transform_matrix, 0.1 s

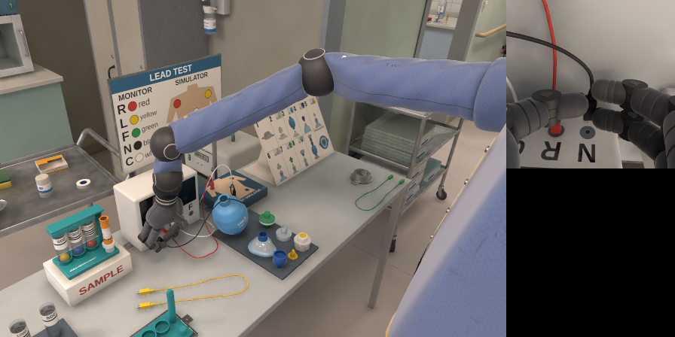R 872 125 61, 23 1 -97, -7 100 -1, 3, tips 0 -14 159, 15 10 161, -15 13 162. Base. Camera 31 584 862, 61 -61 -50, -69 -72 2
matrix: -0.970 -0.066 0.233 0.872 -0.065 0.998 0.009 0.125 -0.233 -0.006 -0.973 0.061; gripper: 0.003; thumb: 0.000 -0.014 0.159; index: 0.015 0.010 0.161; middle: -0.015 0.013 0.162
base: 0.000 0.000 0.000

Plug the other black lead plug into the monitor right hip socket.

matrix: -0.963 -0.104 0.248 0.883 -0.102 0.995 0.019 0.125 -0.249 -0.007 -0.969 0.049; gripper: 0.000; thumb: 0.000 0.004 0.147; index: 0.015 -0.005 0.152; middle: -0.015 -0.004 0.151
